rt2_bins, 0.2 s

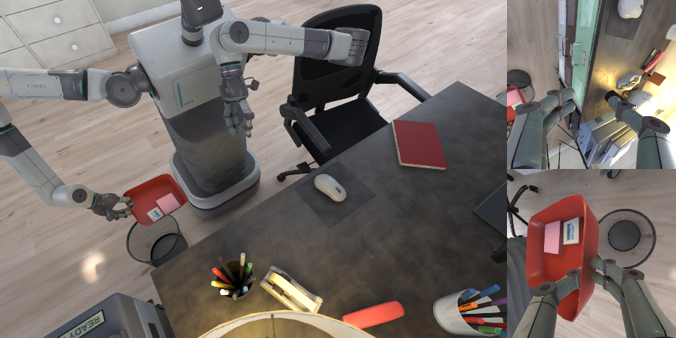R 257 -466 574, -1 39 -92, 12 -91 -39, 0, tips 0 -10 145, 12 6 146, -12 6 146. L 472 -30 954, 55 -22 -81, 83 13 53, 47, tips 0 33 146, 12 -32 147, -12 -31 147. Camera 918 -262 1489, -49 29 -83, 55 83 -4

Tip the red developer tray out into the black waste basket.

0 109 92 110 121 141 130 255 128 128 128 128 128 128 128 128 128 128 128 128 128 128 128 158 128 128 128 128 128 128 128 128 128
